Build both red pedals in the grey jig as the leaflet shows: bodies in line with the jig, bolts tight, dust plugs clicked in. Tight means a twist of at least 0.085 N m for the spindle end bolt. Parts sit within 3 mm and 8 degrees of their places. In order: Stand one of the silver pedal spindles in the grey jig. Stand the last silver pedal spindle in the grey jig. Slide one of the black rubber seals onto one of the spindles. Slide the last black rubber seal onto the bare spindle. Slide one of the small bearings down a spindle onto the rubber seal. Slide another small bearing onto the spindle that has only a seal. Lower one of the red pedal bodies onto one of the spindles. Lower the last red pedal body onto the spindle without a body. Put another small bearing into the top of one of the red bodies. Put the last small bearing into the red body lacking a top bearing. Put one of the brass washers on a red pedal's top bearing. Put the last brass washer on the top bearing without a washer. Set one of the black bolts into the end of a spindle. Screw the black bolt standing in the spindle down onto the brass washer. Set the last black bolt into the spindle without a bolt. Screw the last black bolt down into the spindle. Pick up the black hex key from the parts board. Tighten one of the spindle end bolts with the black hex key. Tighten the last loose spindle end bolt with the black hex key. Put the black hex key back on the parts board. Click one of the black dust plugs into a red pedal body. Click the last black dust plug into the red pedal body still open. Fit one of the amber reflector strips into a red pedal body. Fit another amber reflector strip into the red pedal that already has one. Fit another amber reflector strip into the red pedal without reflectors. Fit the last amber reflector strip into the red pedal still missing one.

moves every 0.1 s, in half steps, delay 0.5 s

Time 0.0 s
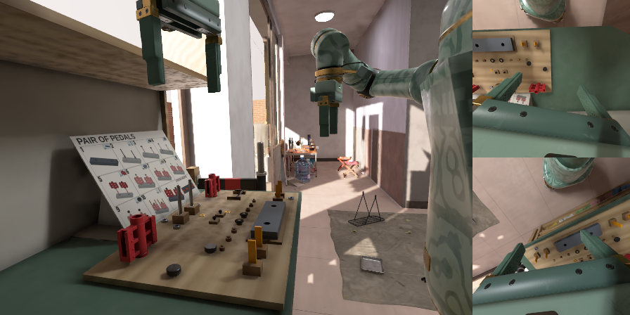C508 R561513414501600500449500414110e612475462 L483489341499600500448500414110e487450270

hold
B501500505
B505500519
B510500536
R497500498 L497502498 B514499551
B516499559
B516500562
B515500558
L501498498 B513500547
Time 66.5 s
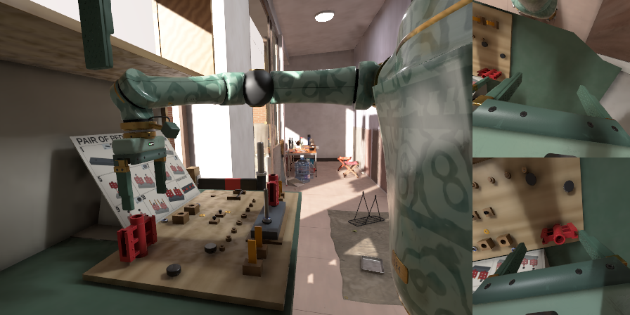C508 R450542378503600501473502404104e513482410 L467489290499600500476500403110e503455229

R499510502500502500506
R499524502
R500540500
R500548500
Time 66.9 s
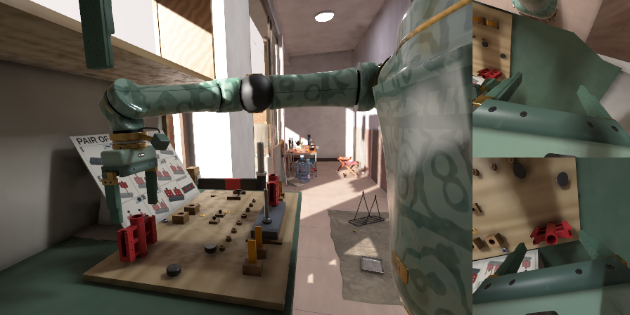C508 R447546376502600501473501404104e512485405 L467489290499600500475500403110e503455229

R500540500
R502526501
R502510501
hold
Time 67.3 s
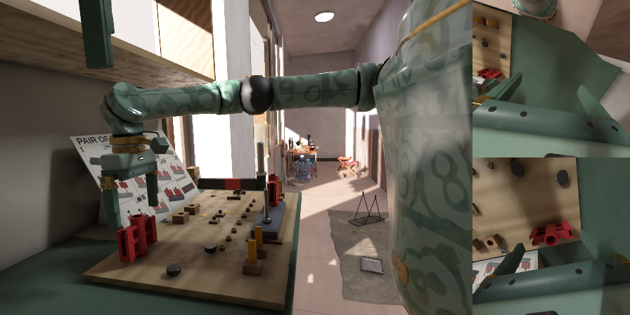C508 R447548377502600501472501404110e512486404 L467489290499600500476500403110e503455229

hold
R500500500500502500460
R500500500500502500460
R503498499500500500460
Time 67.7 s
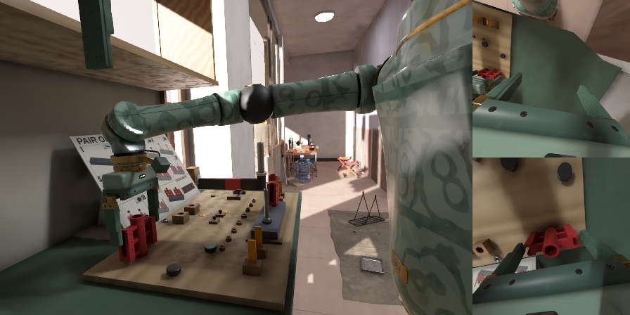C508 R447557377502600501473501404110e512491403 L467489290499600500476500403110e503455229

hold
hold
hold
R500500500500500500460
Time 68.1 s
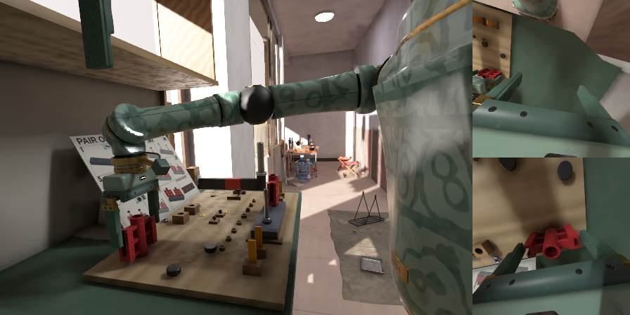C508 R447557377502600501472501404110e512492403 L467489290499600500475500403110e503455229

R500500500500500500490
R501498498500500500490
R501494498500500500490
R500490500
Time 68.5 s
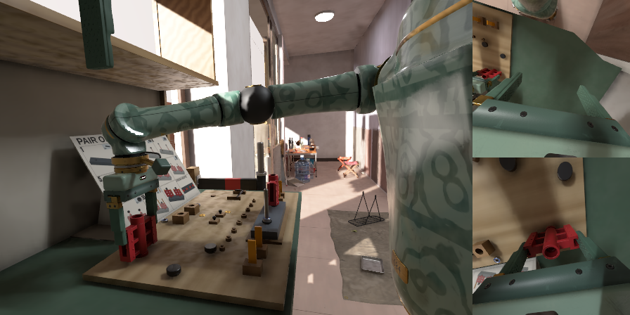C508 R447557377502600501472502404091e512491403 L467489290499600500475500403110e503455229

R502488501
R506486501
R523470505
R546452512
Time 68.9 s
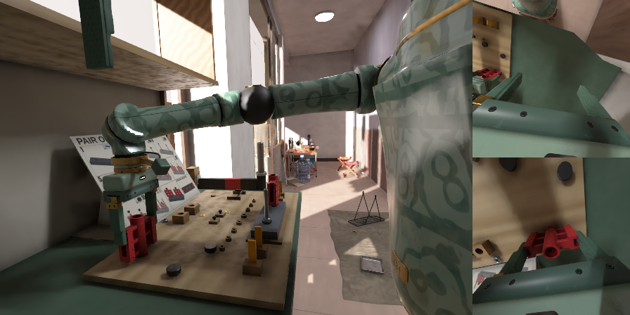C508 R447557377502600501472502404091e512491403 L467489290499600500475500403110e503455229

R571444518500498500500
R589444523e539446595
R597448525499498497500e545444587
R600452525499498497500
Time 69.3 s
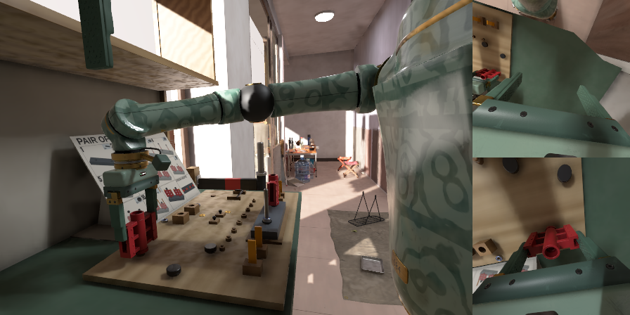C508 R448555377502600501472502404091e512490404 L467489290499600500475500403110e503455229

R600454525499498497500
R602458526499498497500
R602460529
R603462527501498498500
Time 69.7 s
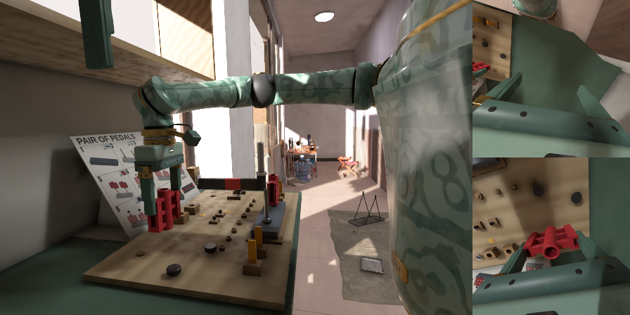C508 R461545380500600501473501404091e518481422 L467489290499600500475500403110e503455229

R603464527
R602468526500498496500
R596478524
R583490521499498497500
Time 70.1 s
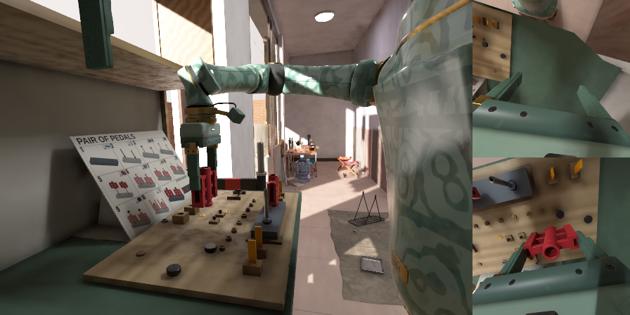C508 R485534386500600501474501403091e529471439 L467489290499600500475500403110e503455229

R555504513
R526514507
R508512503501500498500
hold
